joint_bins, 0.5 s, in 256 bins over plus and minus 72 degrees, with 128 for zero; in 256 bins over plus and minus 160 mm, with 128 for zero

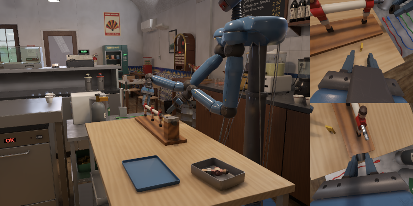R joints 5 36 73 34 -103 74, 655 -147 110, 9 54 -83, 92 27 28, 25. L joints -45 -3 117 -29 -77 38, 471 -29 78, 72 -5 -69, -8 -100 0, 40. Torso joints 695. Base. Camera 389 1727 483, 10 -98 -19, -99 -10 -2

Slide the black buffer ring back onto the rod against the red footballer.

124 136 115 130 131 114 0 128 128 128 128 128 128 110 128 128 128 128
